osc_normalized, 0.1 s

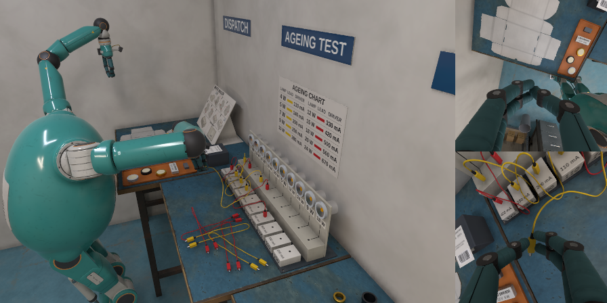R 532 -74 118, 42 2 -91, -62 -72 -31, 6, tips 0 -11 144, 12 12 146, -12 12 146. L 330 511 467, 0 0 -100, 0 -100 0, 0, tips 0 6 145, 12 -3 146, -12 -3 146. Base. Camera -40 -1202 824, 47 76 -45, 84 -54 -3

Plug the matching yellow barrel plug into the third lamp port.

[0.104, -0.080, 0.045, -0.085, -0.178, 0.116, 1.00, 0.000, 0.000, 0.000, 0.000, 0.000, 0.000, 0.000, 0.000, 0.000, 0.000, 0.000, 0.000, 0.000, 0.000, 0.000, 0.99, 0.000, 0.000, 0.000, 0.000, 0.000, 0.000, 0.000, 0.000, 0.000, 0.000, 0.000, 0.000]
